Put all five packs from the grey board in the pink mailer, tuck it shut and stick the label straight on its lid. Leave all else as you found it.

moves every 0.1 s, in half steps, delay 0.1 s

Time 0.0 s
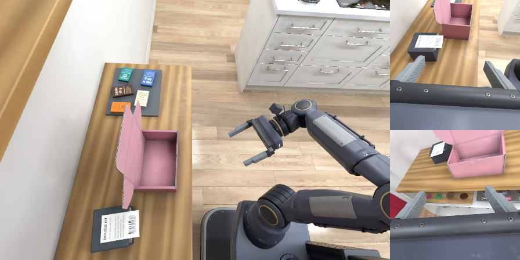C563 R543640305417543465476528593110e606580256 L488631204485549586599509512110e570582135

hold
R500496500 L500496500
R500486500e500486500 L500486500e500486500
R502472501e500472500 L502472501e500472500
R503460499e500460500 L502460501e500460500
R503450499e501458496 L503450499e503456499
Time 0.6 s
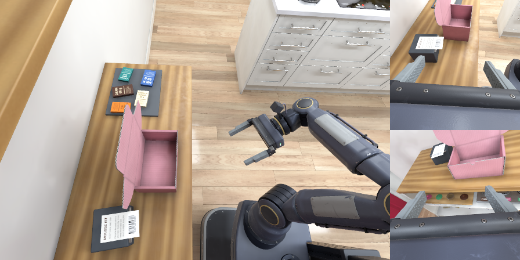C563 R543636305417543466476528593110e606576256 L488627204485549586599509512110e570577135

R500444500e502458494 L501444498e503456499
R500448500e501458496 L501448498e502456501
R500456500e500458500 L502456501e500458500
R503460499e500458500 L502458501e500458500
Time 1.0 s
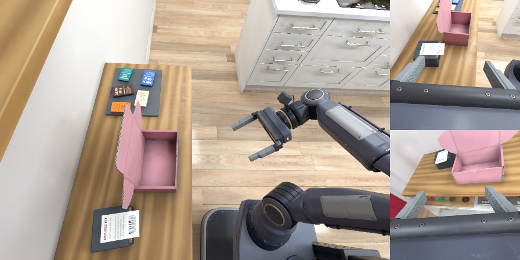C563 R543625305417543466476527593110e606567255 L488616204485549586599509512110e570568135

R502460501e499456502 L500460500e500458500
R501460498e499458502 L502460501e500458500
R500458500e499456502 L500458500e500456500
R500456500e500456500 L501454498e500456500
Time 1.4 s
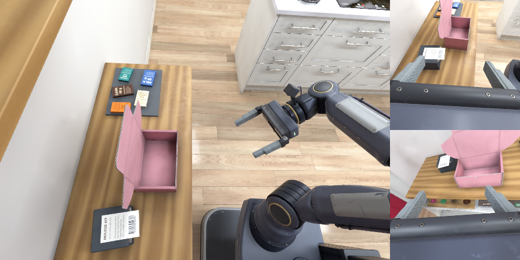C563 R543616305417543465476528593110e606558255 L488607204485549586599509512110e570559135

R502456501e500458500 L501456498e500458500
R503456499e500458500 L502456501e500458500
R503458499e500458500 L502458501e500458500
R500460500e499458502 L502460501e500458500
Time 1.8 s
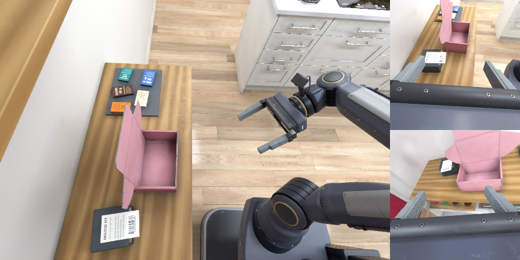C563 R544608305417543465476528593110e606549255 L488598204485549586599509512110e570550135

R500466500e498456506 L501466498e497458501
R500480500e497466507 L501480498e496466500
L500492500
hold
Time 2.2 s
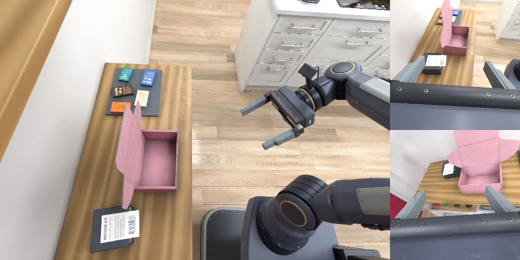C563 R543602305417543465476528593110e605542256 L488593204485549586599509512110e570543135

R503498499
R503496499
hold
B500499500
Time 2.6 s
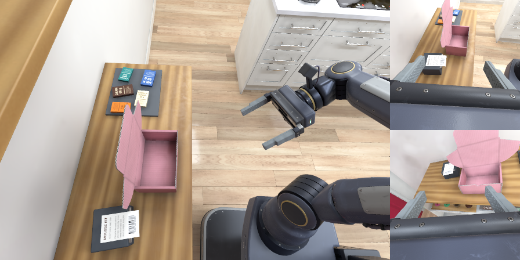C563 R544602305417543465476528593110e606542256 L488593204485549586599509512110e570544135

B498494500
L502498501 B495485501
B493474502
B490465502
